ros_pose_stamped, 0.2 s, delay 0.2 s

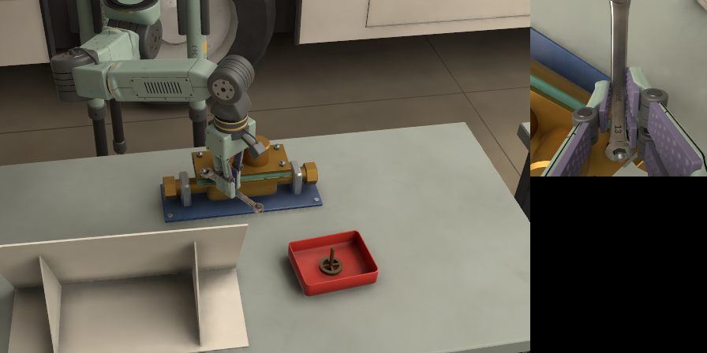R 725 240 120, 0 0 -100, 70 -72 0, 13. Base. Camera 1891 253 1130, -76 4 -65, 2 100 3
pose: {position: {x: 0.7246, y: 0.2397, z: 0.1197}, orientation: {x: 0.926, y: 0.377, z: -0.002, w: 0.001}}
gripper: {position: 0.0130}
base: {forward: 0.0000, left: 0.0000, turn_left: 0.000}

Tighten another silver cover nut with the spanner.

pose: {position: {x: 0.7248, y: 0.2322, z: 0.1201}, orientation: {x: 0.935, y: 0.355, z: -0.001, w: 0.000}}
gripper: {position: 0.0000}
base: {forward: 0.0000, left: -0.0001, turn_left: 0.000}
